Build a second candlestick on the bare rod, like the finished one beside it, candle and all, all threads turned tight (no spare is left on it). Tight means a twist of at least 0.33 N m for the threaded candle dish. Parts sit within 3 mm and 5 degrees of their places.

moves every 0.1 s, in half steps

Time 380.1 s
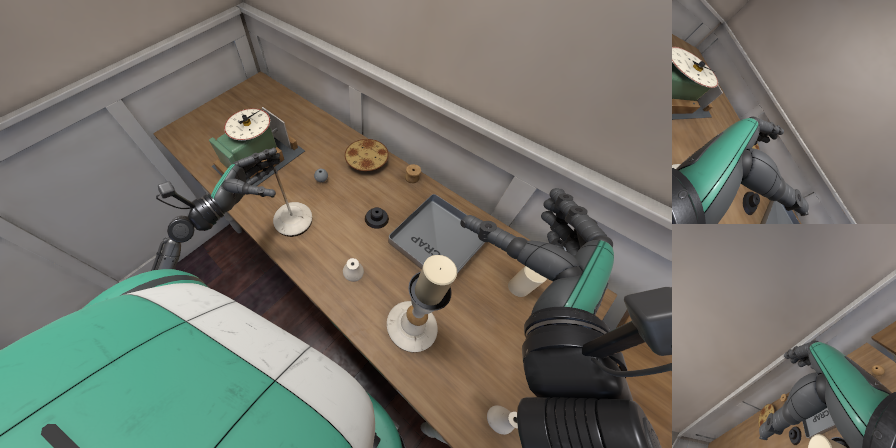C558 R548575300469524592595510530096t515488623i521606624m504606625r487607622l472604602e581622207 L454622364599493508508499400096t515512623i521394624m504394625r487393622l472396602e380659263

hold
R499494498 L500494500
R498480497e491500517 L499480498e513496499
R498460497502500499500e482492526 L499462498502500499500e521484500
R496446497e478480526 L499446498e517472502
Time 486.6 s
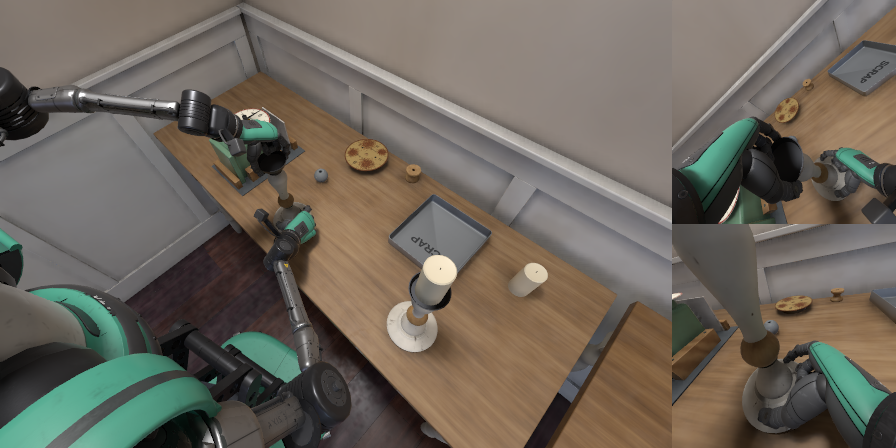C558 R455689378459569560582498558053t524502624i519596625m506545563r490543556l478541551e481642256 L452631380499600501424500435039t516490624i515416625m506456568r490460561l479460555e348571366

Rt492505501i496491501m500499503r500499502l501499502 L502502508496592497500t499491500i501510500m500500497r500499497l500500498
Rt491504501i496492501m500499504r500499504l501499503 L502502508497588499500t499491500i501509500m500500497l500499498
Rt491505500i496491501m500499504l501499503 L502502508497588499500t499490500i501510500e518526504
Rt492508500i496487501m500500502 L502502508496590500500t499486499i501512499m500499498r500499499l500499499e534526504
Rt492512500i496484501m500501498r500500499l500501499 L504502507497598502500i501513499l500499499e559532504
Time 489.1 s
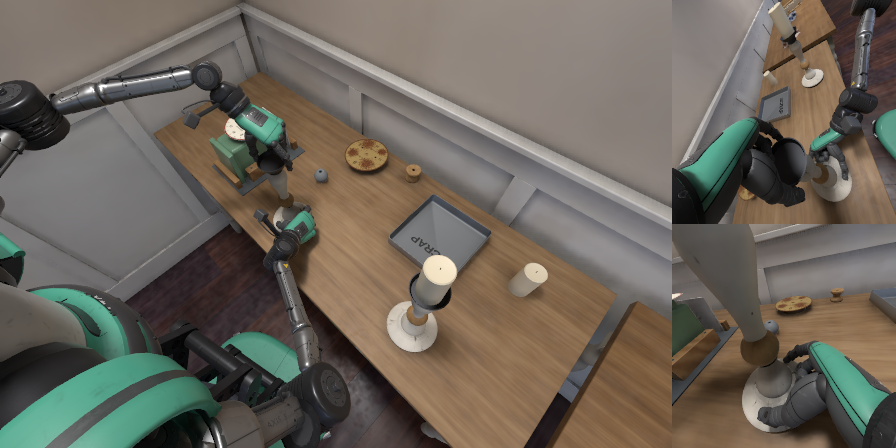C558 R455690378460569560582498558053t525502624i519596625m506545564r490543557l478541552e480642256 L452630381499600500405499530052t515500625i515408625m507457569r490459561l478460555e352578366

Rt491509500i496486501 L504500503501408497500m500499504r500499503l500500503
Rt491508501i496487501 L502502503500410500500m500499503r500500502l500500502
Rt491507501i496488501 L502502503500412500500r500500502
Ri496489501m500499502r500499501l501500501 L503502505500410500500l501500501
Ri496488501 L503502505500406500500r500501501l501500501
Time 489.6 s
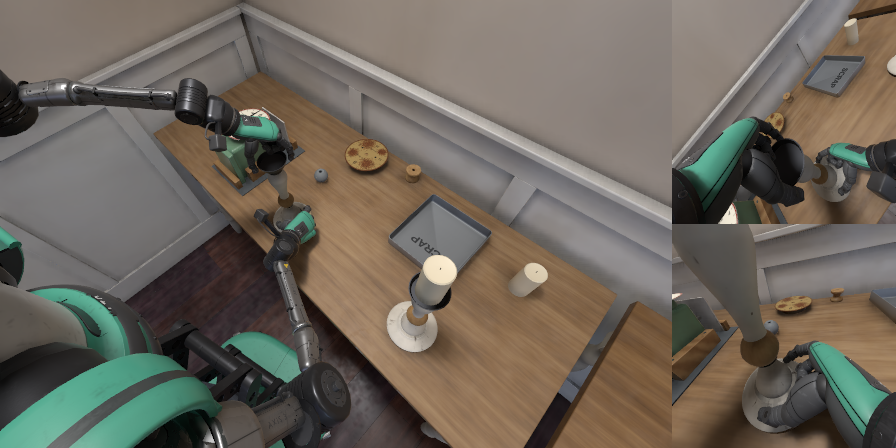C558 R455690378459569560582498558053t525502625i519596625m506545564r490543557l478541552e480642256 L453630380500600500411500453052t515499625i515408625m506456574r490459565l478461559e347568365

Rt491512500i496484501m500500501 L502502508500400500500
Rt491513500i496482501m500501499r500500499l500500499 L502502508501394502500
Rm500501498 L504500507501390502500e586486494
Rt491512500i496483501r500501498 L504500507503386501500e601490488
Ri496484501 L503500505504386503500e604498481
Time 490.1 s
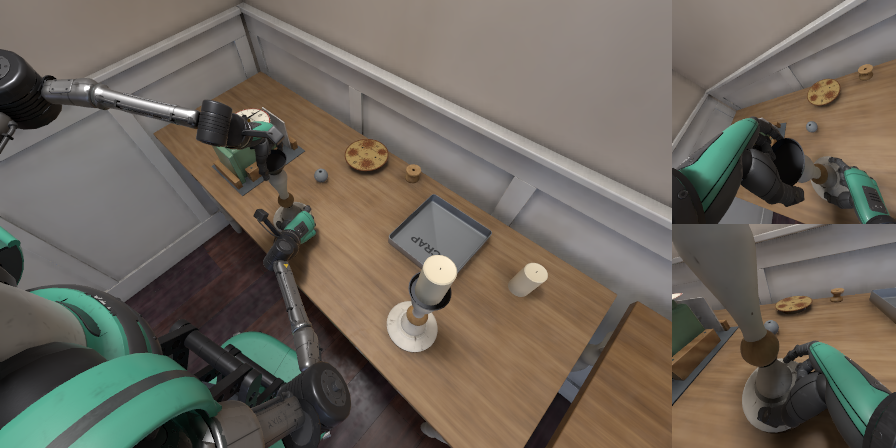C558 R455689378459569560582498558053t524502625i519596625m506545563r490543557l478541551e480642256 L453630381501600500484500401052t515499625i515408625m506456574r490460566l479461559e364565364

Rt491511500l500501500 L500502504501386502500
Rt491510500i496485501 L502500503499394503500
Ri496486501 L500504504499410503500e575518474
Rt491509500 L502504503499436503500
Rt491508501i496487501 L502502503499466503500
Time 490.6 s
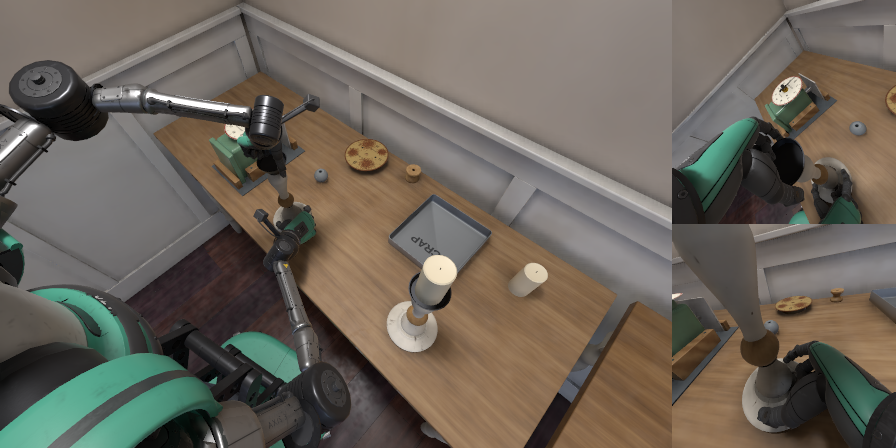C558 R454690378460569560582498557053t525502624i519596625m506545563r490543556l478542551e480642256 L453630381500600501562500421052t515499625i515408625m506456574r490460566l479461559e385569359

Rt491507501i496488501m500499501r500499501l501499501 L502502503498490501500
Rt491506501i496489501m500499502r500499502
Rt491508500i496487501l501499502
Rt491512500i496483501l500500501 L500504504t500497500i500506500
Rt491513500i496482501m500501499r499501499l500501499 L497506506500502500500t500491500
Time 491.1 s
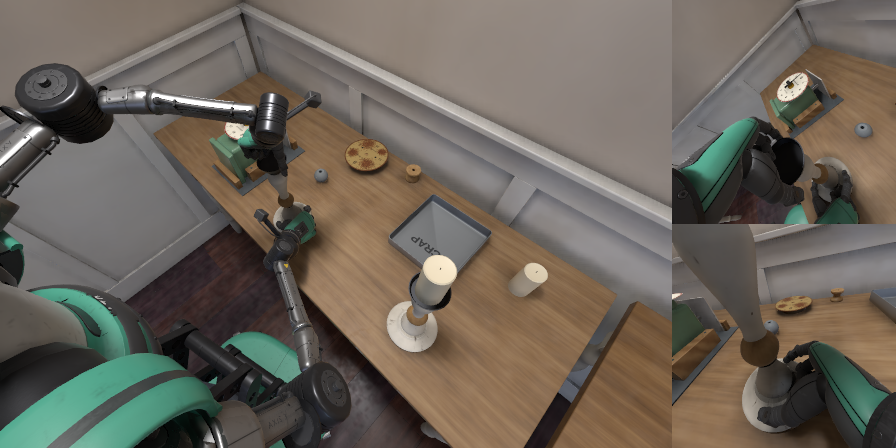C558 R455690378459569560582498558053t525502625i519596625m506544565r490542558l479541553e480642256 L453630380500600500565500424050t515498625i515410625m506456574r490460566l479461559e386569358

Rt491512500i496483501 L496508505500504500500i500506500
Rt491511500i496484501m500501498r500501498 L498506505498508501500t500499500
Rt491510500i496485501 L500504504498516501500t501494500i501510500m500500498r500499498l500500498
Rt491509500i496486501m500500499 L500504504500536500500t500485500i501517500m500500497r500500497
Rt491508501i496487501 L500504504499560498500t500482499i502518499m500500497r500500497l501500497
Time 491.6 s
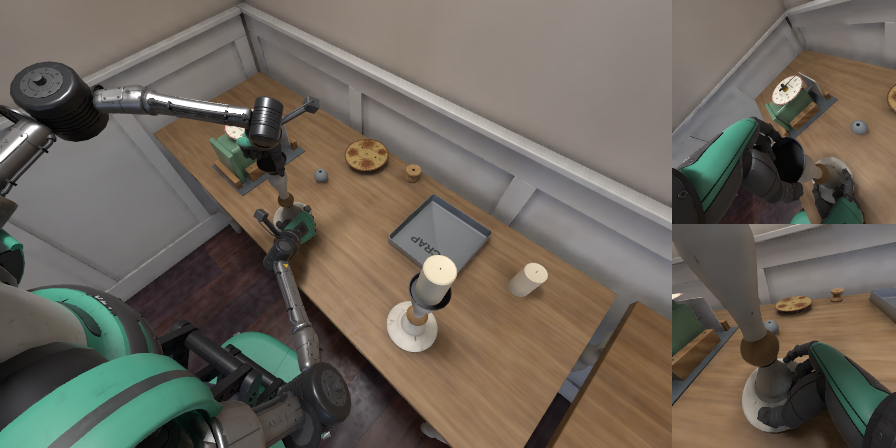C558 R455690378460569560582498557053t524502624i519596625m506545563r490543556l478542551e480642256 L452631381500600500554500416041t516493625i515416625m507456572r490460564l478460558e382569360

Rt491507501i496488501m500499501r500499501 L500504504497586499500t500479498i502521498m500500497r500500497e428478522
Ri496489501m500499502l500499501 L500504504497602499500m500500497r500500497l501499498
Rt491508500i496487501r500499501 L500502504498610501500t499481498m500500497r500500497l500500498
Rt491512500i496484501 L499502503497612499500t499484499i501518498m500500497r500500497l500500498e398498513
Ri496483501m500500499r500501499 L499504503497614499500t499486499i501517498m500500497l500500498
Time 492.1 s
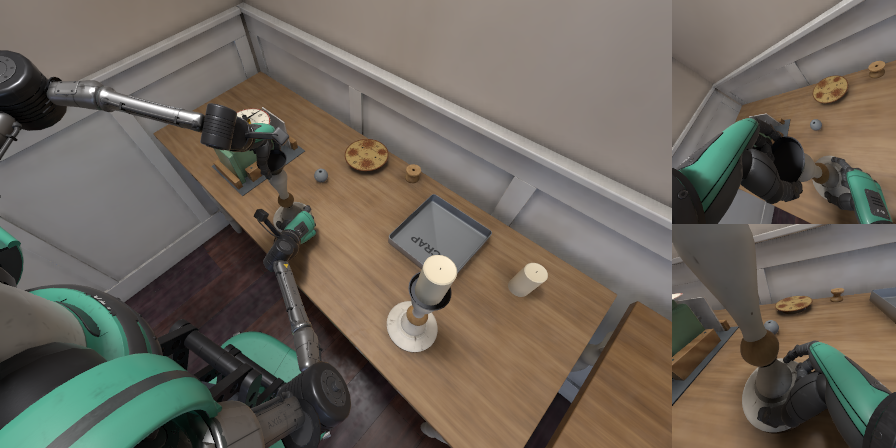C558 R455690378459569560582498558053t525502625i519596625m506544565r490542557l478541552e480642256 L452631381500600500471500404039t516491624i515417625m507456567r490460560l479460554e361566365

Rl500501499 L499504503497610499500t499488499i501515498m500500497r500499497l500499498
Rt491511500i496485501m500501499 L500504504497604499500t498489499i501514499m500500497l500499498e432512501
Rt491510500m500501499 L500502504496598497500t498491500i501513500m500499498e453504498
Ri496486501 L500502504496590497500t499493500i501512500m500499498r500499499l500499499
Rt491509501 L501502506497586499500t499494500i501511500
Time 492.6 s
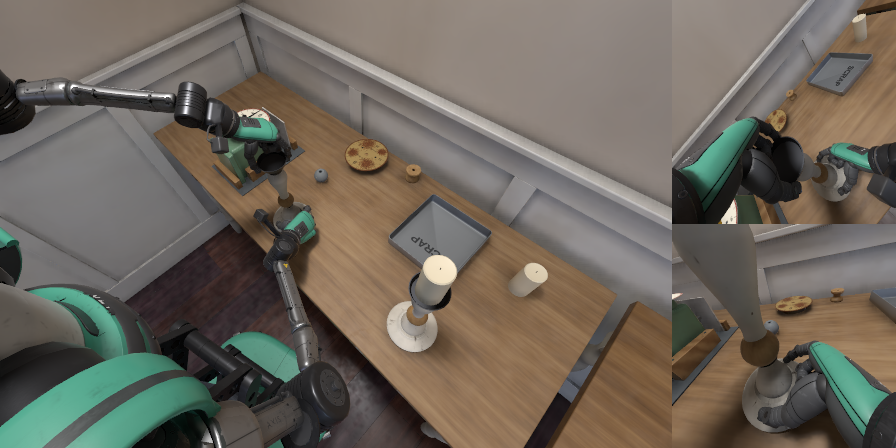C558 R454690378460569560582498558053t524502624i519596625m506545563r490543556l478542551e480641256 L452631380500600501407500463040t515491624i515416625m507455563r490459557l478459552e346568365

Rt491507501i496488501m500499501 L503502505497586499500t500492500i501512500r500498499
Rr500499501l501499501 L503502505497588499500t500490500i501514499e517566506
Rt491509500i496486501m500499502 L503502505497592499500t500488500
Rt491512500i496483501m500500501 L501502506498600501500t500487500i501514499
Rt491513500i496482501m500501499r499501499l500501500 L501502506498608501500t500488499i501513499
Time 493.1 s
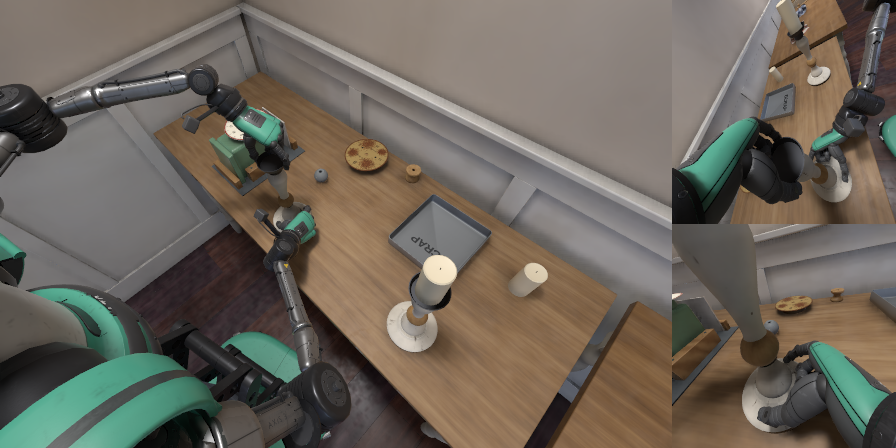C558 R454690378459569560582498558053t525502625i519596625m506544565r490542557l478541552e480642256 L452631381500600500408500540041t515492625i515417625m507455563r490457556l478458551e353581366

Rt491512500i496483501l500501499 L503502505497612499500i501513499
Rt491511500i496484501 L504500507498612501500
Ri496485501 L503500505500600500500t499490500i501511499e624486472
Rt491510500 L503498505500580500500t498492500i500510500
Rt491509501i496487501 L503498505501548502500t498493500i500508500
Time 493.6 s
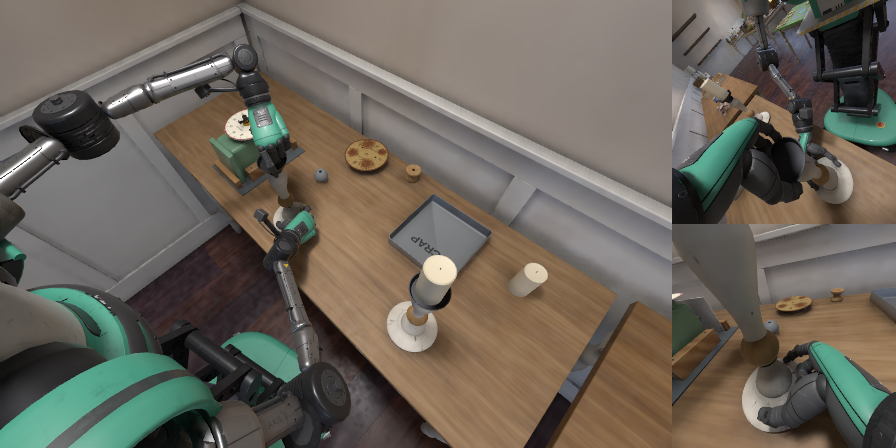C558 R454690378459569560582498558053t525502624i520596625m506545563r490543556l478542551e480642256 L452631380501600499473502596041t516492624i516417625m507455563r490457556l478458551e380582361

Rt491508501 L503498505501520502500t498493500i500507500
Rt491507501i496488501m500499501r500499501l501499501 Lt498491500i501509499
Rt491508500i496487501 L503498505501500502500t498489500i501510499
Rt491512500i496483501 Lt498490500i500509500
Rt491513500i496482501m500500499r500501499l500501500 L503498505501496502500t500496500i500504500
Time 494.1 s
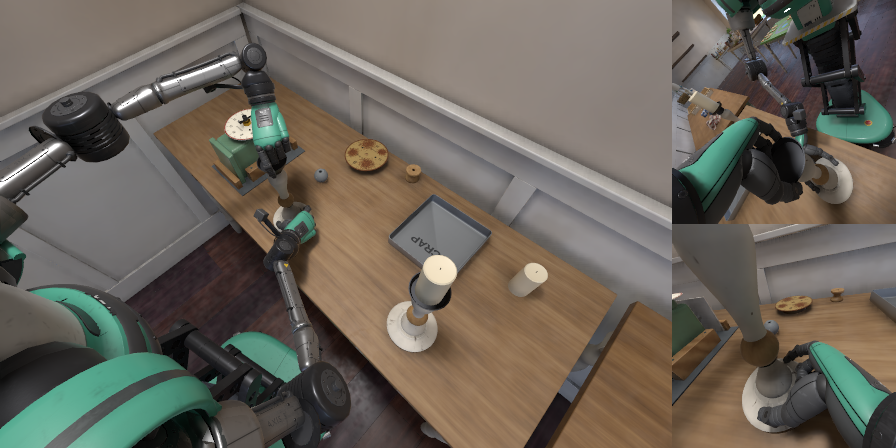C558 R455690378459569560582498558053t525502625i520596625m506544564r490542557l479541552e480642256 L452631380500600499481501598041t516492624i516417625m507455563r490457556l478458551e384582360

Ri496483501m500501499l500501499 L503500505501492502500t500501500i499500500
Rt491511500i496484501 L503500505500472500500t500502500i500499500
L503502505500448500500t500502500i500499500e428498524
Rt491510500i496485501 L498502505502420499500t500502500i500498500
Rt491509500i496486501 L498502505503402501500t501504500i500495500m500500501
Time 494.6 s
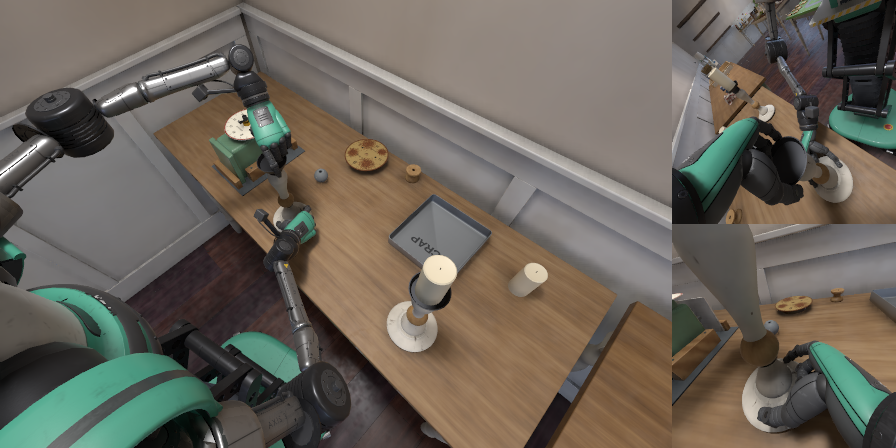C558 R455690378459569560582498558053t525502624i520596625m506545563r490543556l478542551e480642256 L452631381500600500450500586046t515496624i516414625m507455563r490457556l478458551e371582364

Ri496487501 L500502504503390501500t500504500i499494500m500501505r500502503l500500503e382488518
Rt491507501i496488501 L502502503502388499500t500502500m500502507r500502507l501502505
Rt491506501i496489501m500499501r500499501l501499501 L502502503501394497500m500501507r500502506l500501503
Rm500499502r500499502l501499502 L502500503499402498500m500500506r500500502l501502505e443456497
Rt491507500i496488501m500499503 L502502503500410500500r500500502l501502503
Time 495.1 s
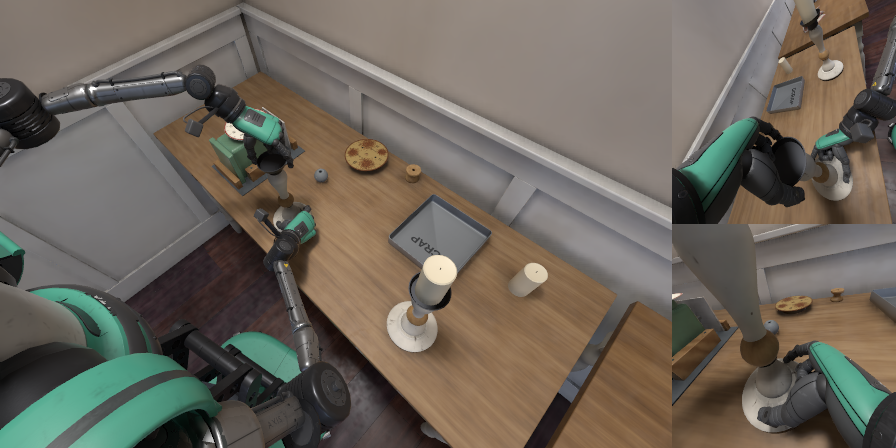C558 R454690378459569560582498558053t525502625i520596625m506544564r490542557l479541552e480642256 L452631381499600501401499512051t515499624i515409625m507457571r490460562l478460556e348576366

Rt491511500i496485501m500500501 L502502503500412500500m500500503l501501503
Rt491512500i496484501m500501499r500501499l500501499 L502504503502412499500r500500502
Rt491511500m500501498r500501498 L503502505502408499500r500500502
Rt491510500i496485501 L503502505502404499500l500500501
Rt491509500i496486501m500500499l500500499 L503502505502396499500r500500502
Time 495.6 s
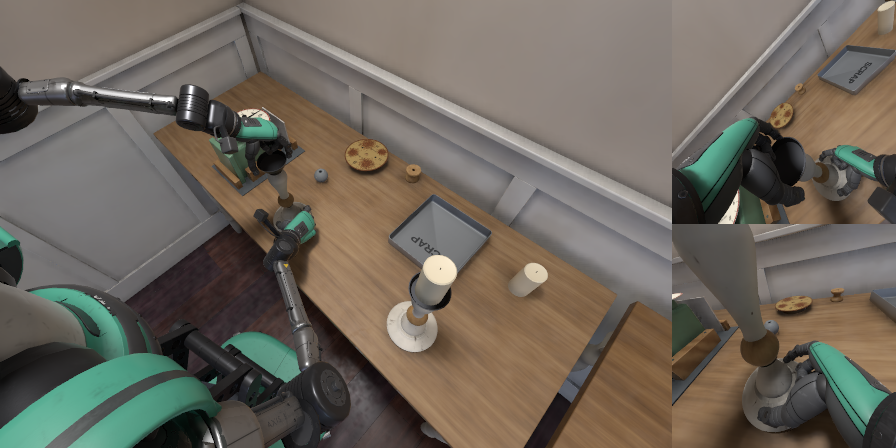C558 R454690378459569560582498558053t525502624i520596625m506545564r490543557l478542552e480642256 L452631381499600501422500438051t515499624i515409625m507457574r491460565l479461559e349567365

Rt491508501i496487501 L503500505502390499500
Rt491507501i496488501m500500501l501500500 L504500507503388501500e590494493
Rt491506501i496489501r500499501l501499501 L502502508501386502500e601496488
Rt491508500i496488501m500499502r500499502l501499502 L501502506501386502500e604502481
Rt491511500i496484501r500500501l500500501 L502502503501386502500
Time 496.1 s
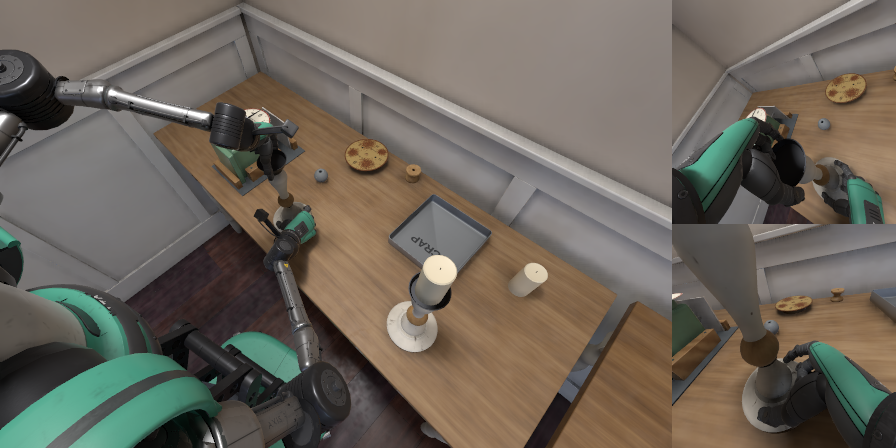C558 R454690378459569560582498558053t525503625i520596625m506545565r490542558l479541552e480642256 L452630381500600501507501400051t515499624i515409625m507457574r491460566l479461560e370566363

Rt491513500i496482501m500500499r500501499l500501499 L502502503501396502500
Rt491512500i496483501 L502502503501414502500
Rt491511500i496484501m500501498 L501502502501442502500
Rt491510500i496485501r500500499
Rt491509501i496486501 L499504503498494501500
